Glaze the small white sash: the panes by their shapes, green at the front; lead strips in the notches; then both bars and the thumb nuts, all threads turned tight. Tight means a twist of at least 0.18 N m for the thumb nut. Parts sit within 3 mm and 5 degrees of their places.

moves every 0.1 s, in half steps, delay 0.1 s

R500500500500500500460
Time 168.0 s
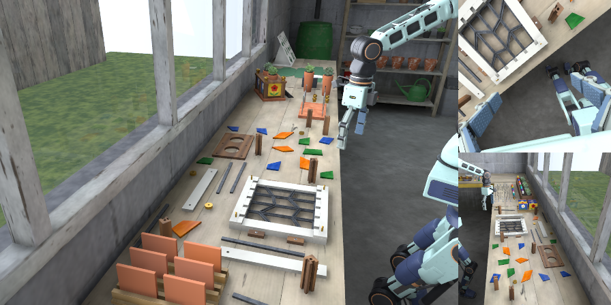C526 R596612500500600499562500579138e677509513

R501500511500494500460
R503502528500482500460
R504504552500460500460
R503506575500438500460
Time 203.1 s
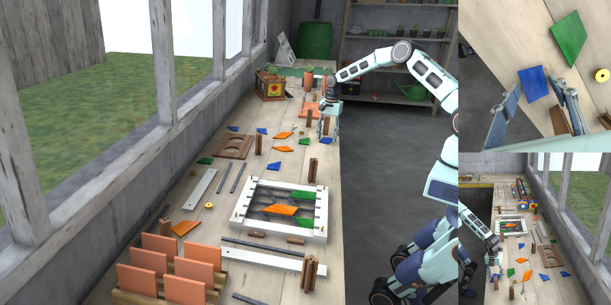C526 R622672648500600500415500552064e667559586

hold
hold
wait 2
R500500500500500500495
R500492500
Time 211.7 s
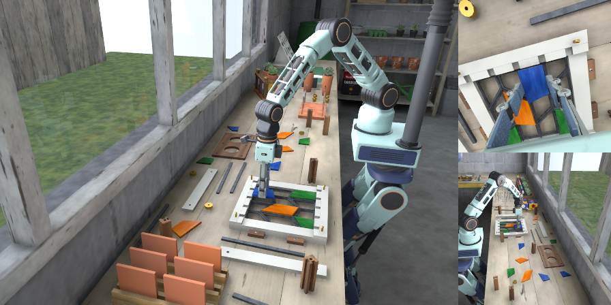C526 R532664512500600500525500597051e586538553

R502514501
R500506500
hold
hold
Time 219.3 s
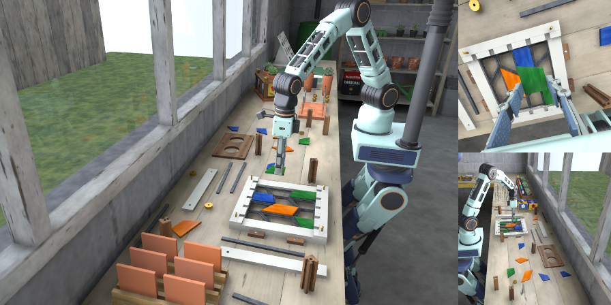C526 R549641509499600501525500597050e604522558

R578514411498500499500
R571536416
R559560432
R539574452
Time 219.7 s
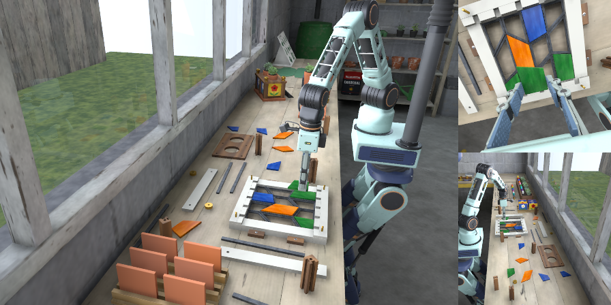C526 R565649491500600501525499597050e606525548

R522570474
R506552492
R500530500
hold
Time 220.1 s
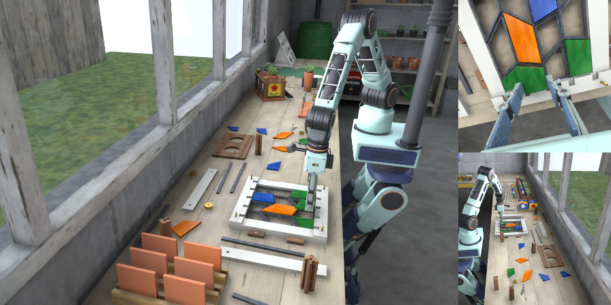C526 R567660488500600500525500597050e602530543

R500502500
hold
hold
R502506501
R502516501
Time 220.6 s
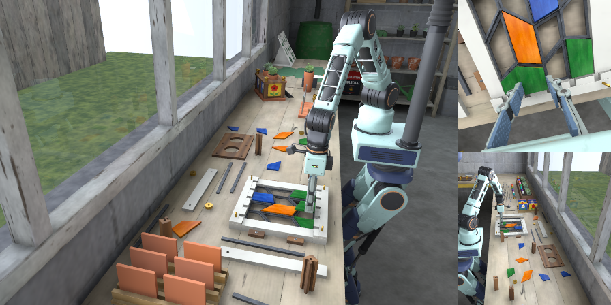C526 R568661488500600500525500597050e602530542

R500524500
R500524500
R500518500
R499512502
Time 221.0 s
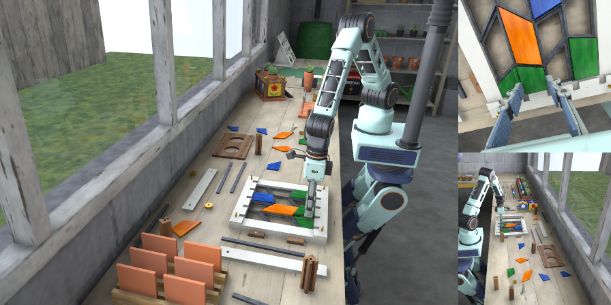C526 R568666488500600500525500597050e601533540

R499506502
hold
hold
hold
R500500500500500500514
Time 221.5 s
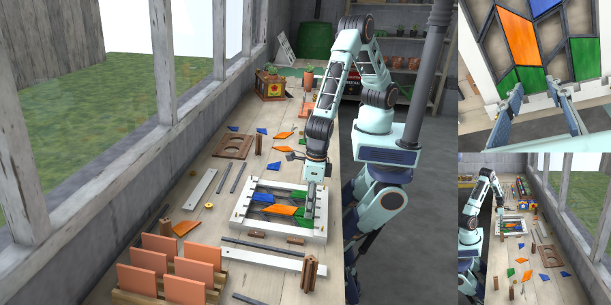C526 R568667488500600500525500597050e600533540

hold
hold
hold
R500494500
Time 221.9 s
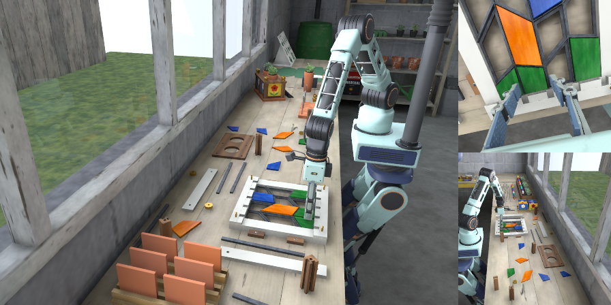C526 R568667488500600500525500597065e600533540

R500486500
R496460505500502500500
R487424515500504500500
R471404533500506500500
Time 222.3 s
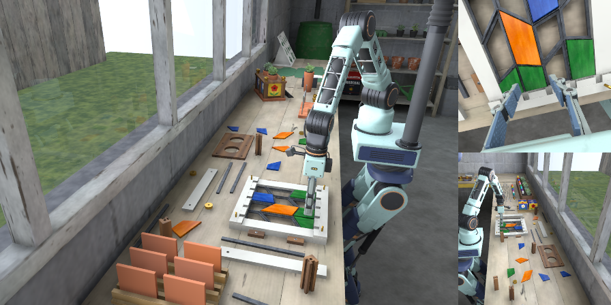C526 R566658490500600500526500596065e603528544

R451410553500512500500
R433434572500518500500
R425462588501522498500
R427484598501526498500
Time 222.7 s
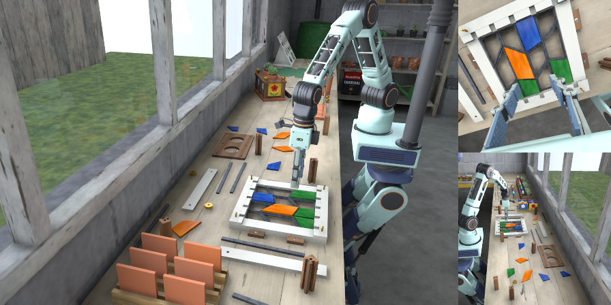C526 R553643504500600500538500593065e605522555

R429494605500528500500
R441496610500530500500
R449498616500532500500
R458500618500532500500
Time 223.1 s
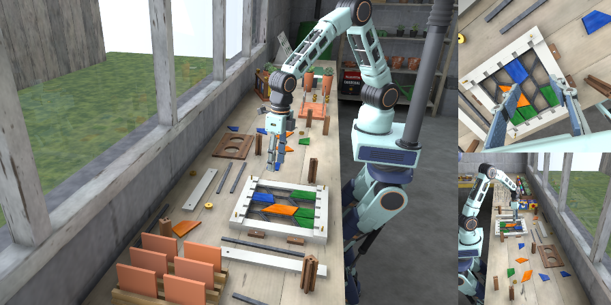C526 R540642528500600499558501582065e603521564

R466498620502532501500
R475498622503532500500
R485498622501532498500
R494498624500532500500
